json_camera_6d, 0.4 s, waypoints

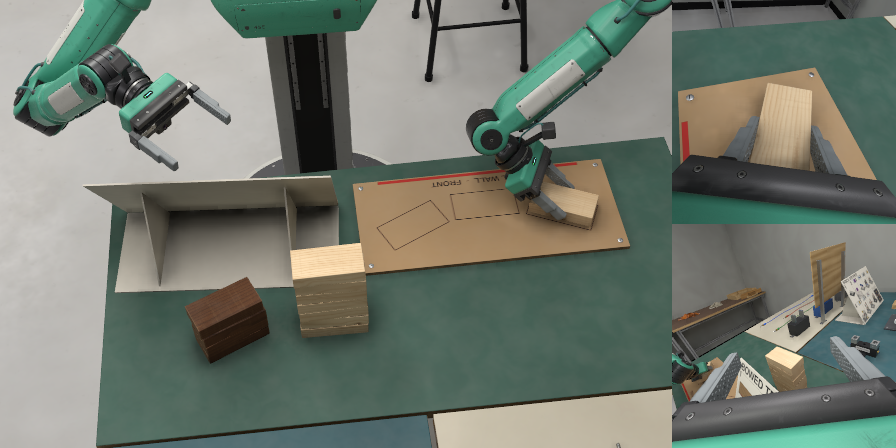R -221 -136 1576, 77 56 -30, -64 65 -42, 110. L 432 -46 1883, 74 59 32, -36 75 -56, 60. Base. Camera 1516, -5 -61 -79
{"right": {"position": [-0.221, -0.136, 1.576], "rotation": [0.038, -0.515, -0.856, -0.636, 0.648, -0.418], "gripper": 0.110}, "left": {"position": [0.432, -0.046, 1.883], "rotation": [0.574, -0.299, -0.762, -0.355, 0.747, -0.561], "gripper": 0.060}, "base": [0.000, 0.000, 0.000]}

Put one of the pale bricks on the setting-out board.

{"right": {"position": [-0.221, -0.136, 1.576], "rotation": [0.037, -0.516, -0.856, -0.636, 0.648, -0.419], "gripper": 0.110}, "left": {"position": [0.432, -0.041, 1.888], "rotation": [0.575, -0.299, -0.762, -0.355, 0.747, -0.561], "gripper": 0.079}, "base": [0.000, 0.000, 0.001]}
